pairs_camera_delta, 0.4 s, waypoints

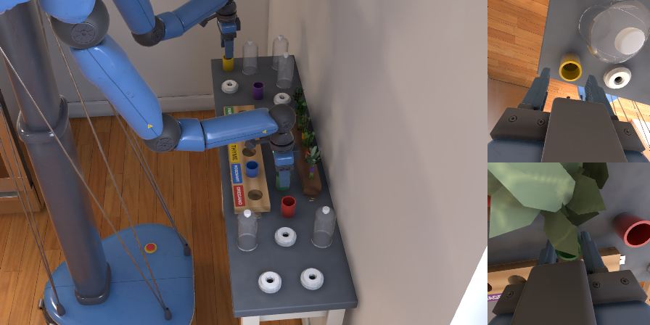R 113 41 1731, 7 70 71, 9 70 -70, 39. L -59 -398 2122, 0 71 71, 22 69 -69, 58. Base. Camera 2147, 0 -71 -71

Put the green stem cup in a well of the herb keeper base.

R: position x=-54 y=-136 z=+67 grip=-4 | L: position x=+0 y=+0 z=+0 | base forward=+0 left=+0 turn_left=+0.0
